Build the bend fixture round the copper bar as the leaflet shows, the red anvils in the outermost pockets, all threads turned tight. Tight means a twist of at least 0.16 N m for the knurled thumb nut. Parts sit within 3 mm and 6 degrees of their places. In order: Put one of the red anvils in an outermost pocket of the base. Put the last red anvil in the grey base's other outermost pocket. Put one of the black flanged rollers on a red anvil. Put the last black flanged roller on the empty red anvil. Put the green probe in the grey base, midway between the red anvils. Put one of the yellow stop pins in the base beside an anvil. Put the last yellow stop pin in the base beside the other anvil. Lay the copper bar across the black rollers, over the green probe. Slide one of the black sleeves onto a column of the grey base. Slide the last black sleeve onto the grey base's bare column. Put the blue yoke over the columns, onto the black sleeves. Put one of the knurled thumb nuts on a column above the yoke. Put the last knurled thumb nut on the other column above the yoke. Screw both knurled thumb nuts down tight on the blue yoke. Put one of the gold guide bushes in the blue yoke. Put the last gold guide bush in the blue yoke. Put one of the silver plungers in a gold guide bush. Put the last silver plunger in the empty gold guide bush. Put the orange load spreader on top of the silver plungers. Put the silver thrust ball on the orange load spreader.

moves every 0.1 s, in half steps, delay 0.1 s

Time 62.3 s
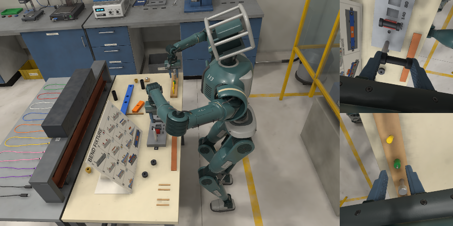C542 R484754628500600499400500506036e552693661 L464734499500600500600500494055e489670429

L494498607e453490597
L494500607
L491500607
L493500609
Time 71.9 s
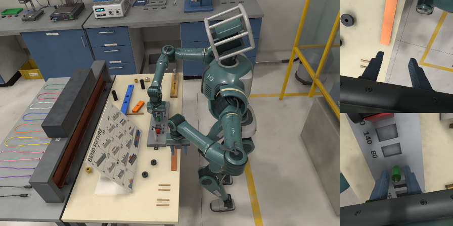C542 R459763528500600499400500506030e481689598 L491745445499600500600501497050e544694392

R500456500
R499442502
R500428503
R504418511e510452513
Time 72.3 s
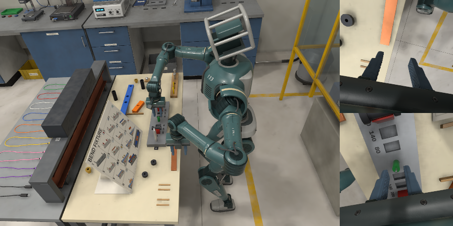C542 R459752528500600499400500506030e482683600 L491745445499600500600501497050e544694392

R510416529
R515428554
R520450576
R527474590
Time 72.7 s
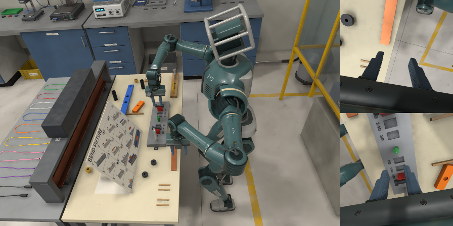C542 R462735537500600499400500506030e487674611 L491745444499600500600501497050e544694392

R528490594
R529498597
R529500597
R529502597e562506578
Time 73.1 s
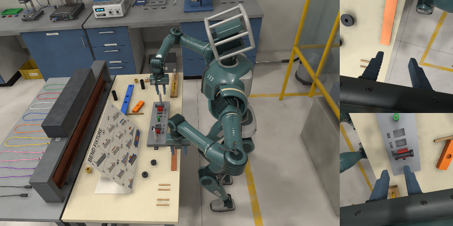C542 R468733558499600499400499506030e498675631 L491745445499600500600501497050e544694392

R529502597e569508576
R527500596e575514573
R529500597e580518567
R529500597e582520558
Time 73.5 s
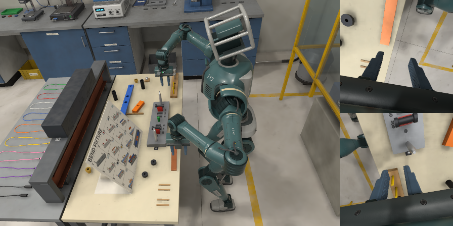C542 R474733580499600499400499506030e515678647 L491745445499600500600501497050e544694392

R527500596498500499500
R527508596
R527520593
R524540577
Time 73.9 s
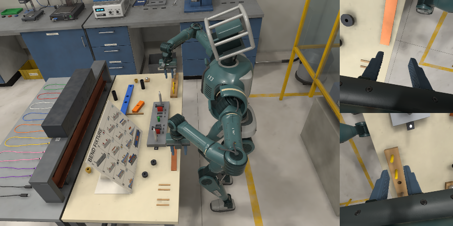C542 R480734601499600498400499506030e535685657 L491745445499600500600501497050e544694392

R518562559
R512566536
R506552515
R500530503
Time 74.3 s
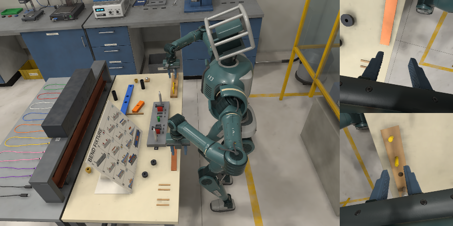C542 R483746613500600498400500506030e543690660 L491745445499600500600501497050e544694392

hold
R500502500
hold
hold
R500508500
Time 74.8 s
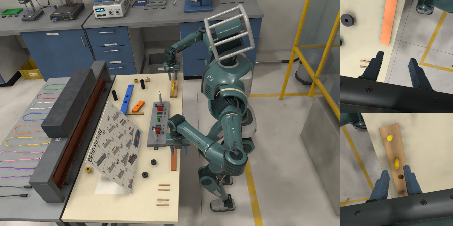C542 R483749613499600499400499506030e543690660 L491745445499600500600501497050e544694392

R500520500
R500534500
R500544500
R500538500
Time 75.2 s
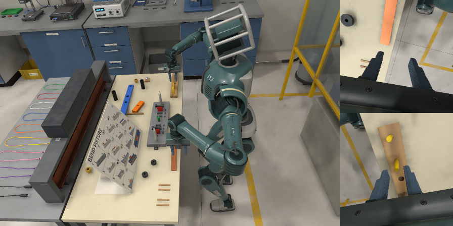C542 R483755613499600499400500506030e542691660 L491745445499600500600501497050e544694392

R500526500
R500512500
hold
hold
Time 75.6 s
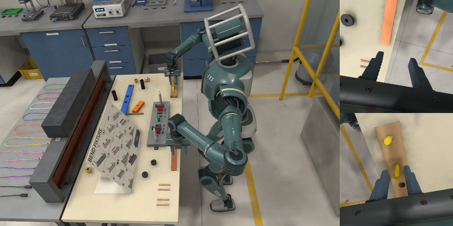C542 R483759613499600499400500506030e542692660 L491745445499600500600501497050e544694392

R500500500502500501470
hold
hold
hold
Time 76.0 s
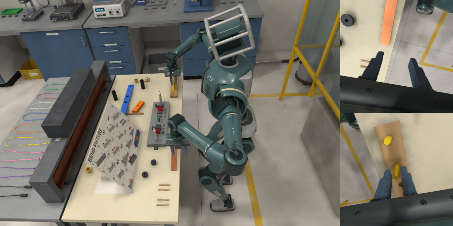C542 R483760613499600500400499506010e542692660 L491745445499600500600501497050e544694392

hold
hold
R500490500
R500476500
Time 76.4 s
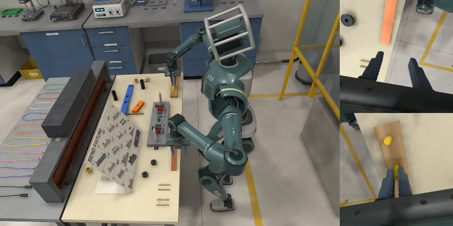C542 R483759613499600499400499506009e542692660 L491745445499600500600501497050e544694392

R500460500
R498446499e506482499
R497428500
R497408500
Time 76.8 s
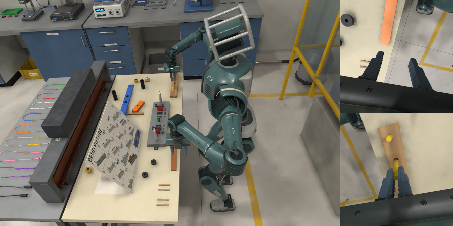C542 R483747613499600499400499506009e543689660 L491745445499600500600501497050e544694392

R497396495
R493396484
R483410465
R472430437
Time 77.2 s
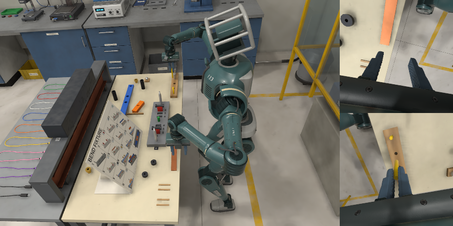C542 R481725609499600499400499506009e538683658 L491745445499600500600501497050e544694392

R463456417e419452463
R459482406
R457496402
R455500400
